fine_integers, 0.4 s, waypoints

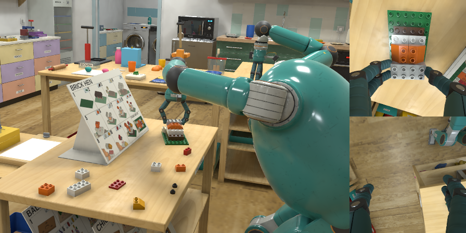R 247 -461 944, 0 1 -100, 0 100 1, 126, tips 0 -75 146, 12 74 147, -12 74 147. L 523 -168 790, 1 -2 -100, 86 51 0, 57, tips 0 38 145, 12 -36 146, -12 -36 146. Base. Camera -54 1261 1251, 36 -89 -28, -92 -39 5
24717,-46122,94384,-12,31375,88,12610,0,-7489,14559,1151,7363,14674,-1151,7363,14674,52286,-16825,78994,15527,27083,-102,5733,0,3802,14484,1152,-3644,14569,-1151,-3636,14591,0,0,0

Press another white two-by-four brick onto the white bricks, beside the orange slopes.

24805,-46153,94350,-12,31385,91,12610,0,-7487,14560,1151,7360,14675,-1152,7360,14675,52108,-16729,77930,15581,27200,-71,4290,0,1192,13837,1152,-1752,14244,-1152,-1632,14244,9,12,0
